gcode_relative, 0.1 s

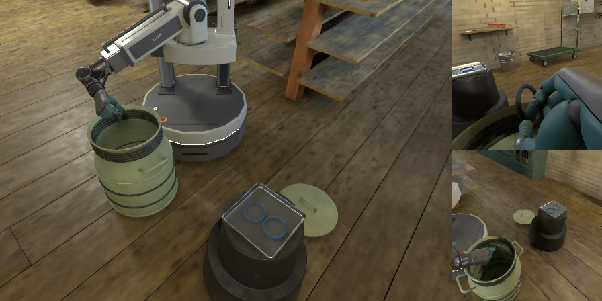R 468 -257 496, 18 75 -64, 97 -2 24, 0, tips 17 39 104, 20 55 103, 7 32 70, -8 29 64, -18 31 57. Camera 1348 95 1181, -70 5 -71, 4 100 3

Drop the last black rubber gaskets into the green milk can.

M100 (thumb) 0.0 -3.0 1.0
M100 (index) -0.2 2.0 1.0
M100 (ring) 0.2 -0.1 2.2
